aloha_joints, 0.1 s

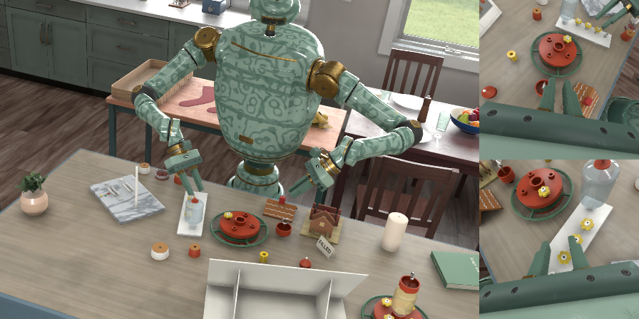R joints 57 28 -66 97 -130 62 -34, 506 12 887, 21 67 -72, 96 -29 1, 32. L joints -10 71 10 123 -106 62 -47, 425 311 959, 44 -55 -71, -79 -62 -1, 13. Torso joints 322. Base. Camera 1774 768 1855, -78 -38 -50, -49 87 11
[-0.172, 1.236, 0.178, 2.154, -1.843, 1.074, -0.822, 0.12, 0.994, 0.480, -1.144, 1.686, -2.271, 1.085, -0.594, 0.29, 0.322, 0.000, 0.000, 0.000]

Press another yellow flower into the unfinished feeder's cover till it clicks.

[-0.172, 1.237, 0.178, 2.154, -1.843, 1.074, -0.822, 0.12, 0.984, 0.514, -1.137, 1.694, -2.229, 1.079, -0.637, 0.29, 0.322, 0.000, 0.000, 0.000]
